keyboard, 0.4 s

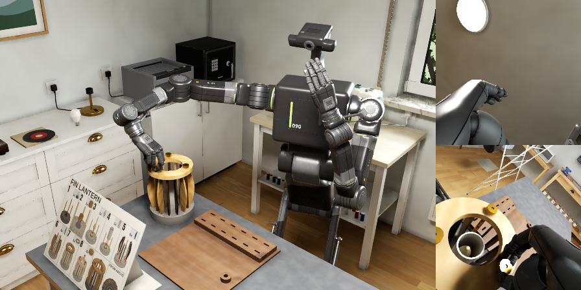R -242 807 1459, 0 100 0, 87 1 -49, 16, tips 15 31 124, 23 63 125, 6 62 125, -10 40 61, -21 40 55. L 327 432 1432, -34 -53 78, 22 76 61, 96, tips 15 12 123, 21 -106 124, 4 -106 125, -13 -107 122, -28 -104 102. Base. Camera 1885, 0 44 90, 100 0 0

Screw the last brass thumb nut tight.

R> d1 w1 e44 x15 thumb 1 7 -5 index 0 -4 -1 middle 0 -4 -2 ring 0 0 -2 little -1 1 -3 L> w1
